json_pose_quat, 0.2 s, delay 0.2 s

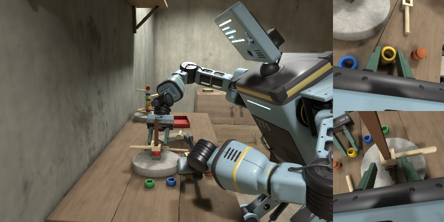R 570 -58 873, 24 73 -64, 95 -31 0, 53. L 474 91 806, -5 -76 -65, -100 6 1, 34. Base. Camera 705 884 1225, -17 -96 -23, -98 18 0
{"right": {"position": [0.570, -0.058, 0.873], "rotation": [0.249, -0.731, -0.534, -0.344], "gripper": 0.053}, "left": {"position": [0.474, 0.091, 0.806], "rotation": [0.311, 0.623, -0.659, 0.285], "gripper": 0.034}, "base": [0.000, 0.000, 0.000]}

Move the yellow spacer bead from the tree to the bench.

{"right": {"position": [0.573, -0.051, 0.870], "rotation": [0.249, -0.731, -0.533, -0.345], "gripper": 0.023}, "left": {"position": [0.474, 0.091, 0.801], "rotation": [0.311, 0.623, -0.659, 0.286], "gripper": 0.047}}
